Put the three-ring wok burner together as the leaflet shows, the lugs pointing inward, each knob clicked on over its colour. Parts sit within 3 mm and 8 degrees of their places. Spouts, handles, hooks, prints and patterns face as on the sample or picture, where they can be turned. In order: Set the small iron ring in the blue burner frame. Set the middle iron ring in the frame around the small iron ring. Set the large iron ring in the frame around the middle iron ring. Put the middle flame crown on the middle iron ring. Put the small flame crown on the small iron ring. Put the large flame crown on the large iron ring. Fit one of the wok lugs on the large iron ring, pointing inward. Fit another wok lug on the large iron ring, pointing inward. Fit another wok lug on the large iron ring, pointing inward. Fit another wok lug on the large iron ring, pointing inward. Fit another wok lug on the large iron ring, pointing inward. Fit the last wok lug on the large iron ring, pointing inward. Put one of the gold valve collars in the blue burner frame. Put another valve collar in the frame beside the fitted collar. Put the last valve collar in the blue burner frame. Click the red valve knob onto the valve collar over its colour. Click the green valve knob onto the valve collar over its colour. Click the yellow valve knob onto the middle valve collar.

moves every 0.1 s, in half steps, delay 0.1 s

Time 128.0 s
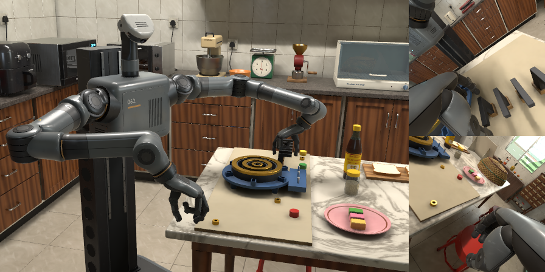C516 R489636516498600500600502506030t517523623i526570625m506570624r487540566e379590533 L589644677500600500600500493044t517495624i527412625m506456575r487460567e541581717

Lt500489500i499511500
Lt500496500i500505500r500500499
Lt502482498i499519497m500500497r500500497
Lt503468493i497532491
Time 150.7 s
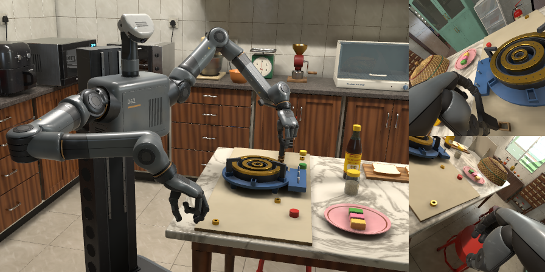C516 R489636516498600500600502506030t517523623i526570625m506570624r487540566e379590533 L587632676500600500474500596031t516486624i526421625m506455564r486457556e515533723

L488492460499554502500
L487492462500554500500
L489492464500554500500
L489490464500552500500
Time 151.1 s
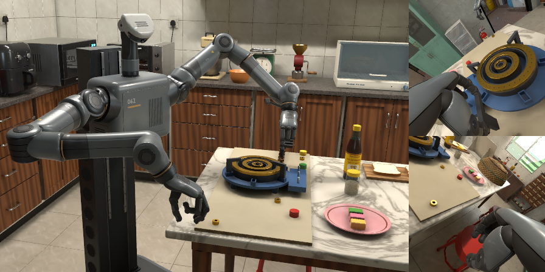C516 R489636516498600500600502506030t517523623i526570625m506570624r487540566e379590533 L585630667500600500515500599031t516486624i526421625m506455564r486457556e521539722

L489490462500552500500
L488490458500554500500
L488492458499554502500
L488492460499554502500e525510445
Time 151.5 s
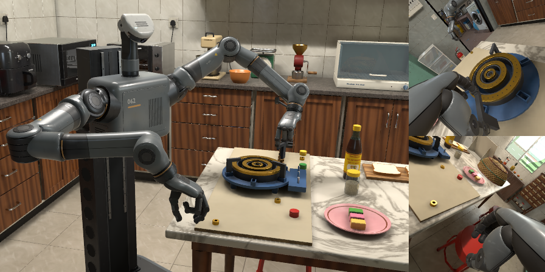C516 R489636517498600500600502506030t517523623i526570625m506570624r487540566e379590533 L582629659500600500553500585031t516486624i526421625m506455564r486457556e528542714

L487492462500554500500e522514450
L489494464500552500500e519516453
L490498468500544500500
L492506475500534500500
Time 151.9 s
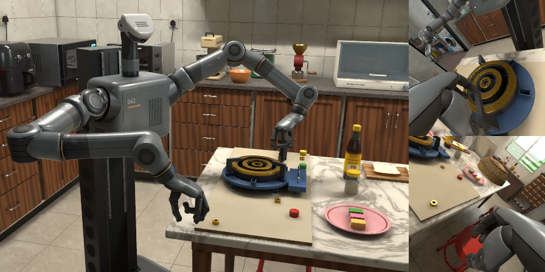C516 R489636516498600500600502506030t517523623i526570625m506570624r487540566e379590533 L580627650500600500582500558031t516486624i526421625m506455564r486457556e533545702

L494512484500522500500
L496516493500514500500
L499512498
L500504500
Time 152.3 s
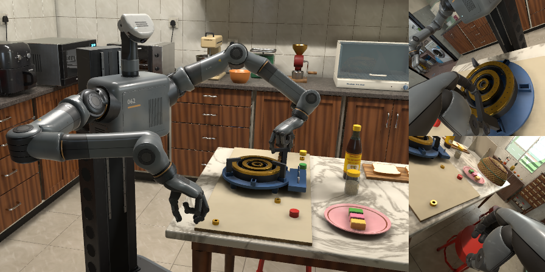C516 R489636516498600500600502506030t517523623i526570625m506570624r487540566e379590533 L579630647500600500590500544031t516486624i526421625m506455564r486457556e535547695

hold
hold
L500504500e502508507
L501512498
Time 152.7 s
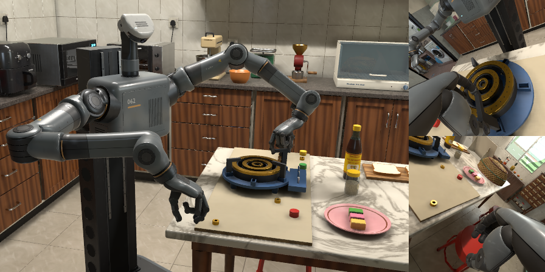C516 R489636516498600500600502506030t517523623i526570625m506570624r487540566e379590533 L579631647500600500590500545031t516486624i526421625m506455564r486457556e535547695

L500514500
L501510498
L498504499
L498500499
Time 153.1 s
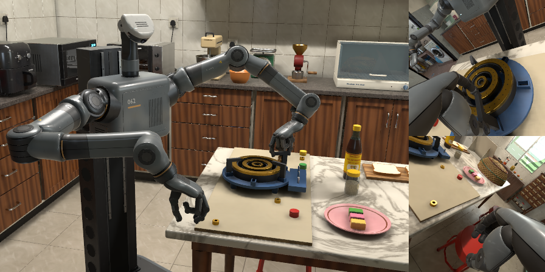C516 R489636516498600500600502506030t517523623i526570625m506570624r487540566e379590533 L579634647500600500589500545031t516486624i526421625m506455564r486457556e536549695

hold
hold
L500504500
L500510500
L498512501
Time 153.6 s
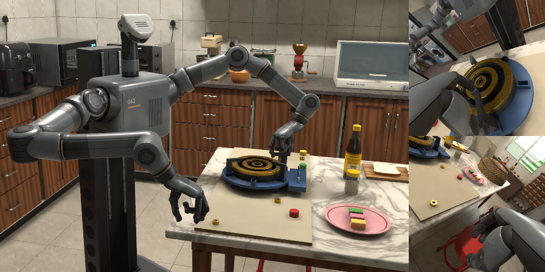C516 R489636516498600500600502506030t517523623i526570625m506570624r487540566e379590533 L579634647500600500589500545031t516486624i526421625m506455564r486457556e536549695

L498510501
hold
hold
Lt506472494i498528493
Lt502490499i499510499
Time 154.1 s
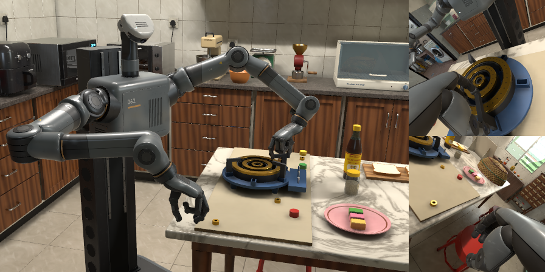C516 R489636516498600500600502506030t517523623i526570625m506570624r487540566e379590533 L578636647500600500589500545031t516486624i526421625m506455564r486457556e536550695

Lt500501500i500499500
Li500499500
L500498500t500501500i500498500
Lt500501500i500498500
Lt500506500i500495500m500500502r500501502
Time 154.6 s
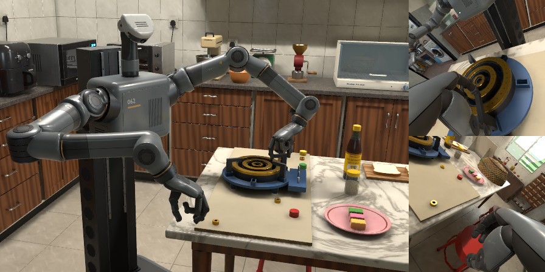C516 R489636516498600500600502506030t517523623i526570625m506570624r487540566e379590533 L578636647500600500589500545035t516489624i527419625m506455564r486457556e536549695

Li500495500m500501506r500502505
L500492500t500503500i500497500m500500506r500503506
L502480499t501500500i500501500m500500506r500502507
L502460501t501498500m500500505r500501505
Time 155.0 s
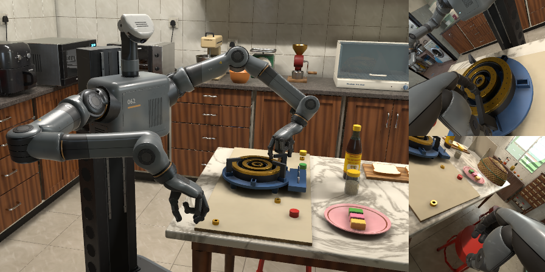C516 R489636516498600500600502506030t517523623i526570625m506570624r487540566e379590533 L578635647500600500589500545042t516494624i527414625m506456569r487459560e536549695

L500442500i500502500m500500504r500500504
L499440502t500499500m500500503
L499454502
L500472500
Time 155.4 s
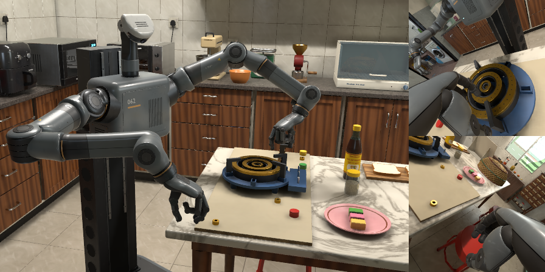C516 R489636516498600500600502506030t517523623i526570625m506570624r487540566e379590533 L579625647500600500589500545040t517492624i527416625m506456574r487460566e534545697

hold
L501498498
hold
hold
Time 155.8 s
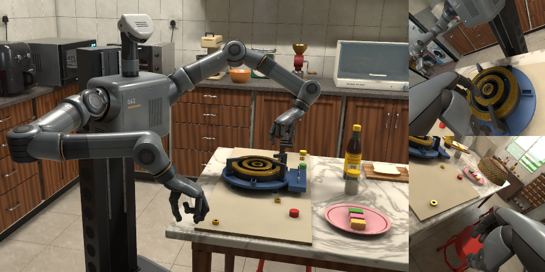C516 R489636516498600500600502506030t517523623i526570625m506570624r487540566e379590533 L579621647500600500589500545040t517492624i527416625m506456575r487460566e533544697

hold
L502500501498500499500
L506500500497498497500
L509498498495494495500
L513496497494492492500
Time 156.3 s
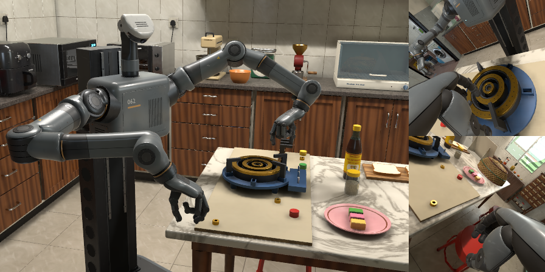C516 R489636516498600500600502506030t517523623i526570625m506570624r487540566e379590533 L580621647501600498589499546040t517492624i527416625m506456575r487460566e534544698

L517496498490490489500
L521496497489488487500
L526494496487486486500e493492519
L532492496486484484500e491490518
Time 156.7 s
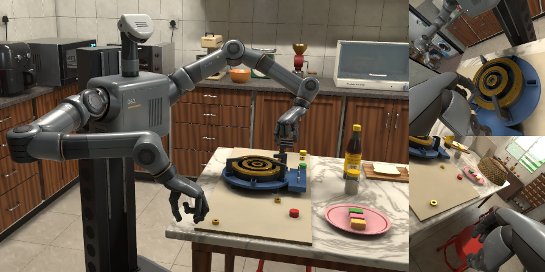C516 R489636516498600500600502506030t517523623i526570625m506570624r487540566e379590533 L584620646510599492585496553040t517492624i527416625m506456575r487460566e533544702

L536490497484480481500e489492526
L540488498482478481500e487494532
L541488501480476480500e487496534
L545486502481472478500e486498538
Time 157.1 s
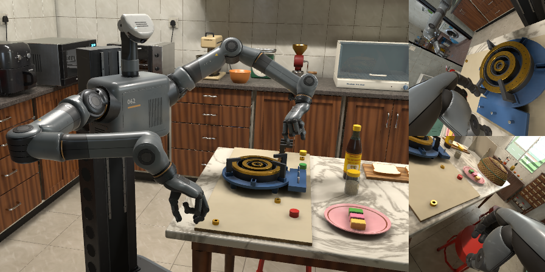C516 R489636516498600500600502506030t517523623i526570625m506570624r487540566e379590533 L593618645525595483575492566040t517492624i527416625m506456575r487460566e530542707

L550486505479470478500e485500540
L552484507479468478500e485502540
L553486510479464478500e487506542
L552486514478460480500e486512544
